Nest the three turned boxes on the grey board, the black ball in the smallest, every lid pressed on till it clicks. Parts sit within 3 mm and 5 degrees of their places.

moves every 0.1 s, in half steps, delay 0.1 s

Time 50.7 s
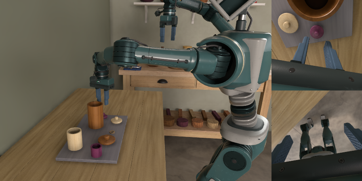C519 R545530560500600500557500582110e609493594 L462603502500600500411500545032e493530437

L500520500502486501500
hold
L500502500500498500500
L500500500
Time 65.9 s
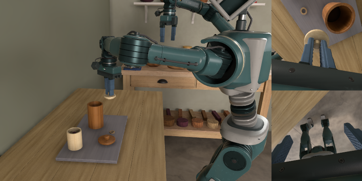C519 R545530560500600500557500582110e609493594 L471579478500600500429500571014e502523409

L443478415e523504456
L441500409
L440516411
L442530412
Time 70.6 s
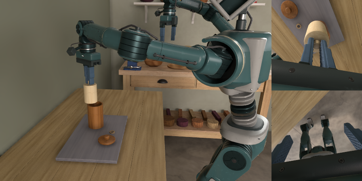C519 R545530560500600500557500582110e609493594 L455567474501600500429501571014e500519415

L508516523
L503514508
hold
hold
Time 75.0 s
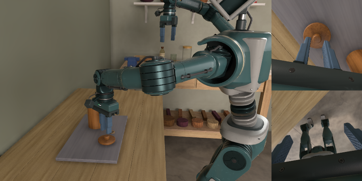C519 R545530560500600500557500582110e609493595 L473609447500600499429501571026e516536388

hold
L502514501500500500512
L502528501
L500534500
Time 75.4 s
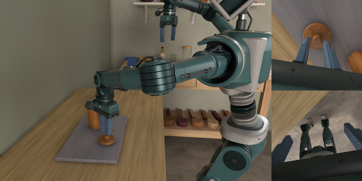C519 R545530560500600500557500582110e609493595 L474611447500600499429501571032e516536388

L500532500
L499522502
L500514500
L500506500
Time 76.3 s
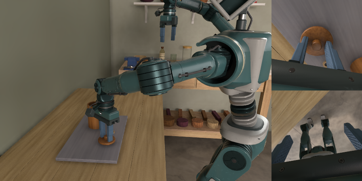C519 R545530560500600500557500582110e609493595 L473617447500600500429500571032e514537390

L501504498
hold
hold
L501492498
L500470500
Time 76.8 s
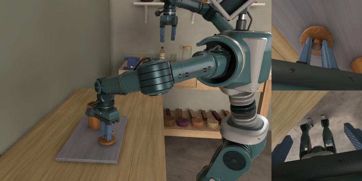C519 R545530560500600500557500582110e609493595 L474617447500600500429500571020e515537389

L496440509
Re498500499 L491416520e496482505
L485408530e482476521
L478410545e472470534
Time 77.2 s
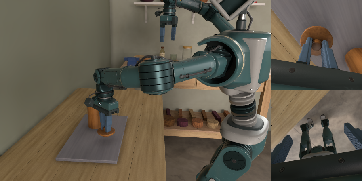C519 R545530560500600500557500582110e609493594 L472602450500600500429500571020e514534390

L473422558
L465432572
L461450579
L460468583501500498500
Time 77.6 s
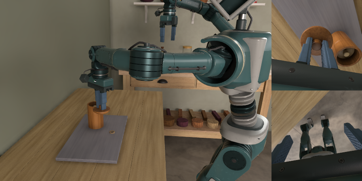C519 R545530560500600500557500582110e609493595 L466587461500600499429501571020e507528399

L462486577
L470504565
L479516543
L489520521
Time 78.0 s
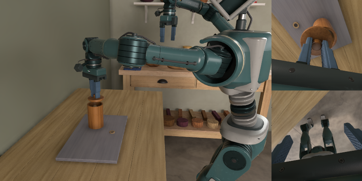C519 R545531560500600500557500582110e609493595 L458584477501600499429502571020e499524416

L495514507
L499506502
L500502500
hold
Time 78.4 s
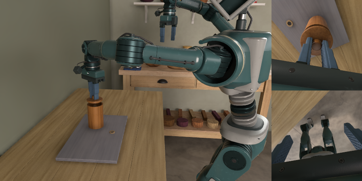C519 R545530560500600500557500582110e609493595 L456587480501600500429501571020e498525419

hold
hold
hold
L501500498
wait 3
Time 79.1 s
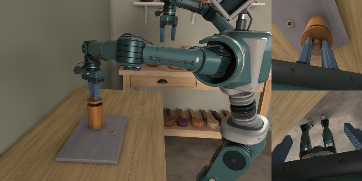C519 R545530560500600500557500582110e609493595 L456587480501600500429501571020e498525419

L500510500
L500520500
L500522500e498502504
L499520502e498500506
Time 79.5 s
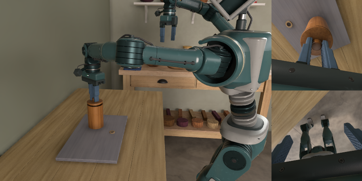C519 R545530560500600500557500582110e609493595 L456590480501600499429501571020e498526419

L499524502e498504506
L500536500499500497500
L500548500500500496500
L500558500
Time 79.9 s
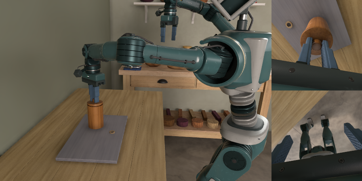C519 R546530560499600500557500582110e609493595 L456590480502600498429503571020e497525420

L500560500
L501560498503500497500
hold
hold
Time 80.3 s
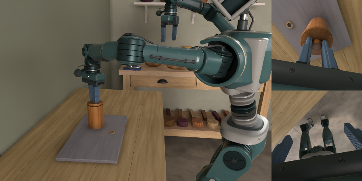C519 R546530560499600500557500582110e609493595 L456590480502600497429504570020e497525421

L500530500504502500500
L498502499506502502500
L500488500507500503500
L499480502505500504500
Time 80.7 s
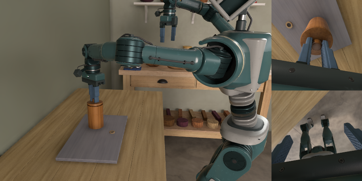C519 R545531560500600500557500582110e609493595 L456590480501600498430502571020e497525420

L501482503
hold
hold
L500500500
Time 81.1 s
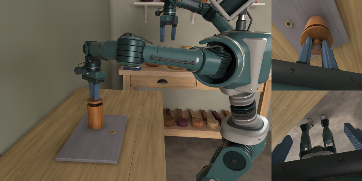C519 R545530560500600500557500582110e609493594 L456587480500600500430500571020e498525419

hold
L500504500504500500500
L499510502508500497500
L500516500
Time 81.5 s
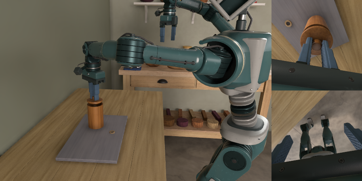C519 R545530560500600500557500582110e609493594 L456588481501600503430499571020e498525418

L500522500503500499500
L502526501501500498500
L500528500499500497500
L500534500497500497500
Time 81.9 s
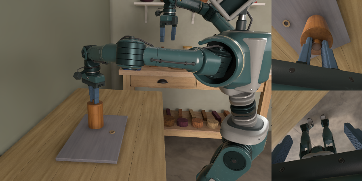C519 R545530560499600500557500582110e609493594 L456591481501600504430498571020e498527418

L501546498498500495500
L501548498
hold
hold
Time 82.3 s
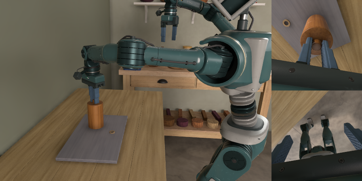C519 R546530560499600500557500582110e609493595 L456591481502600504430499571020e497527419

hold
L501530498498500499500
L501514498499500502500
L499504497
L500496500
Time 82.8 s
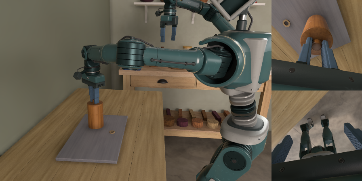C519 R545531560500600500557500582110e609493595 L456591481502600503430499571020e498527418

L500492500e503486499
L500488500e503486497
hold
hold
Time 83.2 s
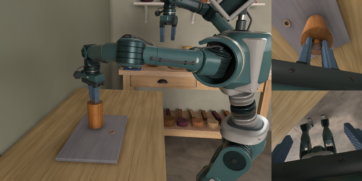C519 R545530560500600500557500582110e609493594 L456590481501600503430499571020e498526418

hold
L499504502
L500508500
L500508500
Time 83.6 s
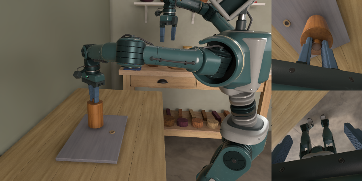C519 R545530560500600500557500582110e609493594 L456591481501600503430499571020e498526418

L500506500
hold
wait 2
L500502500502500501540
L500502500502500501540
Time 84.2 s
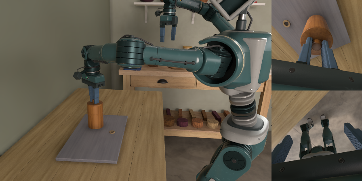C519 R545530560500600500557500582110e609493595 L456591481501600503430499571020e498526418

L500500500500500500540
L500500500500500500540
L500498500500500500540
L500494500500500500540
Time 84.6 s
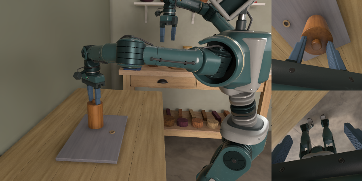C519 R545530560500600500557500582110e609493595 L456591481501600504430498571047e498526418

L500478500500500500540
L503460499500500500540
L513444499499500502536
L524436500497500501500
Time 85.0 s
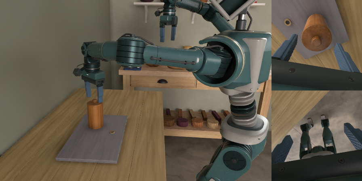C519 R545530560500600500557500582110e609493595 L456586481501600504430498571083e498525417

L527442498496500500500
L527456498495500502500
L520472498
L512484498497500501500
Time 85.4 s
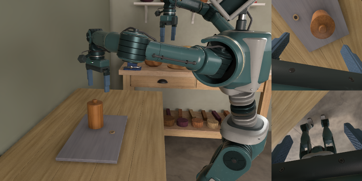C519 R545530560500600500557500582110e609493595 L463573481500600501430499571110e500520415

L504494500
L502498501
hold
hold
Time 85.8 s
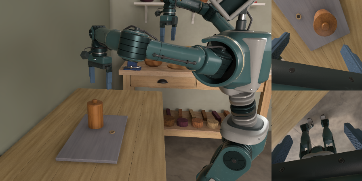C519 R545530560500600500557500582110e609493595 L464572480499600500430500571110e500520415

hold
hold
hold
hold
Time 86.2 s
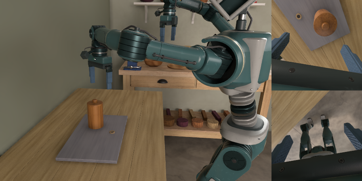C519 R545530560500600500557500582110e609493595 L464572480499600500430500571110e500520415

hold
hold
hold
hold
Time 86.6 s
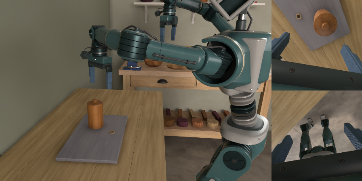C519 R545530560500600500557500582110e609493595 L464572480499600500430500571110e500520415

done
